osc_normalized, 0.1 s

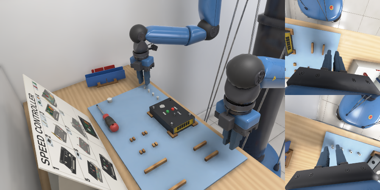R 373 -285 49, 0 0 -100, -46 89 0, 24. L 391 213 95, 0 0 -100, 1 100 0, 12. Camera 774 460 566, -37 -73 -57, -85 52 -10

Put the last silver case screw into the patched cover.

[0.006, 0.000, -0.028, 0.000, 0.000, 0.000, 0.50, 0.000, 0.000, 0.000, 0.000, 0.000, 0.000, 0.75]
